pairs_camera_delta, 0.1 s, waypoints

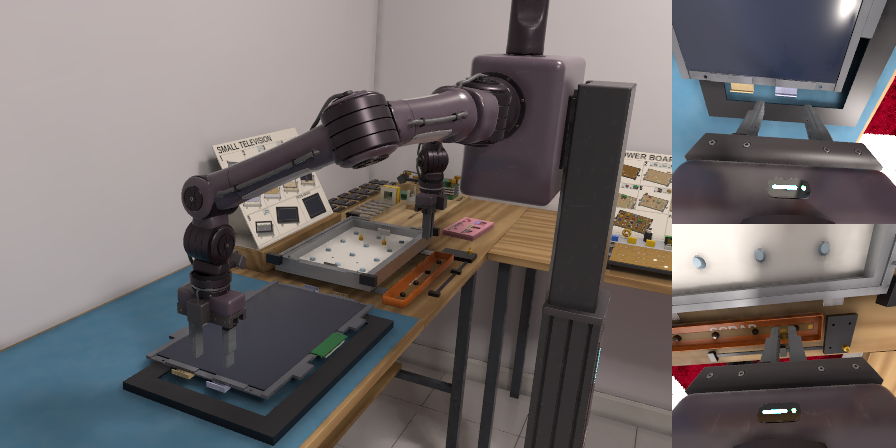R 255 26 1771, -3 95 30, 47 -25 85, 12. L -213 226 1100, -3 95 30, 88 17 -44, 56. Base. Camera 604, 3 -96 -29

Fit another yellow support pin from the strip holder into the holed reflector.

R: position x=-47 y=+5 z=-19 rotation rx=+0.0 ry=-0.2 rz=+0.3 grip=-11 | L: position x=+0 y=+1 z=+0 | base forward=+0 left=+0 turn_left=+0.0
